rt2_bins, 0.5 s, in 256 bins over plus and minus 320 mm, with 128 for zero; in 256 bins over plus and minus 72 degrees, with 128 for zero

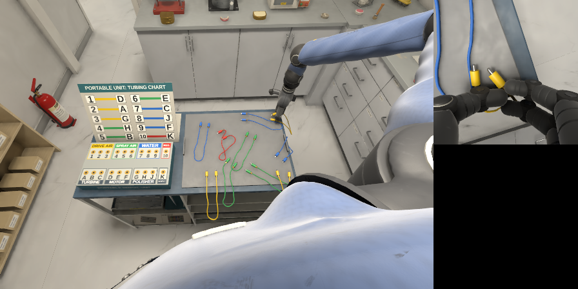R 636 -658 22, 0 0 -100, 67 -75 0, 0, tips 0 -9 157, 15 7 159, -15 4 158. Base. Head -25 58. Camera 118 -40 901, 47 -22 -85, -43 -90 0

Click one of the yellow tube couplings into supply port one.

0 128 128 140 128 128 128 255 128 128 128 128 128 129 128 128 128 128 128 128 128 128
